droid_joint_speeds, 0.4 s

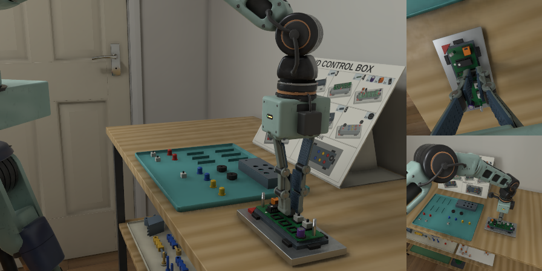R joints -13 62 -17 66 19 54 46, 658 44 54, 0 0 -100, 79 61 0, 11. Torso joints 398. Base. Camera 708 -655 338, -28 93 -24, 96 29 0

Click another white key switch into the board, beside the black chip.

[0.00, 0.03, 0.00, -0.02, 0.00, -0.01, 0.00, 1.00, -0.001, 0.000, 0.000, 0.000]
